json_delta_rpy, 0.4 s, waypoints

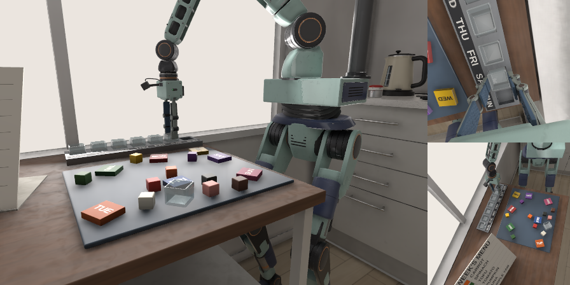R 350 -322 54, 0 0 -100, -18 -98 0, 43. Base. Camera 868 475 235, -66 -72 -23, -74 68 0

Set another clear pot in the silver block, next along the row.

{"arm": {"position": {"x": -0.1, "y": 0.1, "z": -2.3}, "rotation": {"roll": 0.1, "pitch": 0.0, "yaw": -0.1}, "grip": 0.45}, "base": {"forward": -0.4, "left": -0.2, "turn_left": 0.0}}
